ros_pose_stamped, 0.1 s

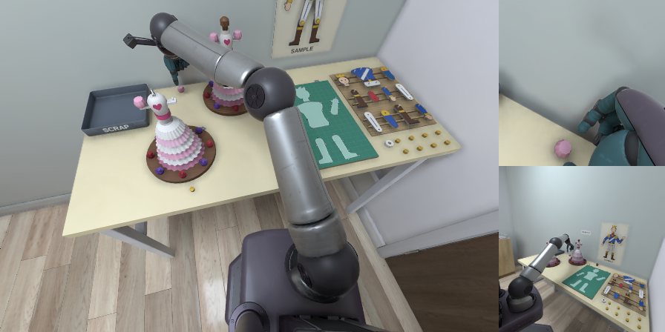R 666 445 71, -3 9 -100, 97 23 -1, 23, tips 15 20 124, 15 73 125, 6 44 74, -10 40 66, -21 39 60. Base. Camera 11 158 546, 51 2 -86, 3 -100 0
pose: {position: {x: 0.6664, y: 0.4452, z: 0.0714}, orientation: {x: -0.622, y: -0.782, z: -0.028, w: 0.041}}
gripper: {position: 0.0231}
thumb: {thumb_x: 0.0151, thumb_y: 0.0204, thumb_z: 0.1243}
index: {index_x: 0.0152, index_y: 0.0735, index_z: 0.1254}
middle: {middle_x: 0.0063, middle_y: 0.0435, middle_z: 0.0740}
ring: {ring_x: -0.0095, ring_y: 0.0402, ring_z: 0.0662}
little: {little_x: -0.0210, little_y: 0.0395, little_z: 0.0598}
base: {forward: 0.0000, left: 0.0000, turn_left: 0.000}

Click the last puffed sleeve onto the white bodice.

pose: {position: {x: 0.6784, y: 0.4476, z: 0.0539}, orientation: {x: -0.631, y: -0.774, z: -0.030, w: 0.038}}
gripper: {position: 0.0229}
thumb: {thumb_x: 0.0152, thumb_y: 0.0204, thumb_z: 0.1243}
index: {index_x: 0.0153, index_y: 0.0731, index_z: 0.1255}
ring: {ring_x: -0.0096, ring_y: 0.0404, ring_z: 0.0654}
little: {little_x: -0.0207, little_y: 0.0395, little_z: 0.0598}
base: {forward: 0.0000, left: 0.0001, turn_left: 0.000}
